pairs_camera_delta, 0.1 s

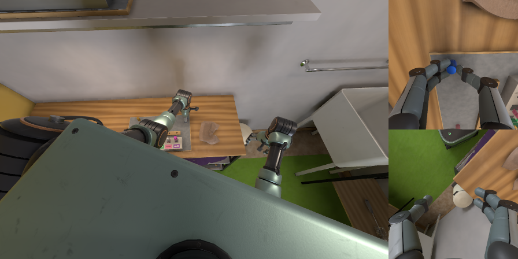R 342 92 734, 0 43 90, -76 -59 28, 80, tips 0 -49 146, 12 48 146, -12 48 146. L -55 -77 948, 0 43 90, -2 90 -43, 9, tips 0 13 145, 12 -13 147, -12 -13 147. Base. Head 22 64. Camera 865, 0 -43 -90

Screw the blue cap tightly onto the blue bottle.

R: position x=+0 y=+0 z=+0 grip=+1 thumb thumb_x=+0 thumb_y=+0 thumb_z=+0 index index_x=+0 index_y=+0 index_z=+0 middle middle_x=+0 middle_y=+0 middle_z=+0 | L: position x=+0 y=-6 z=-11 grip=-9 thumb thumb_x=+0 thumb_y=-10 thumb_z=-5 index index_x=+0 index_y=+9 index_z=-3 middle middle_x=+0 middle_y=+9 middle_z=-3 | base forward=+0 left=+0 turn_left=+0.0 | head pan=-0.1 tilt=+0.0
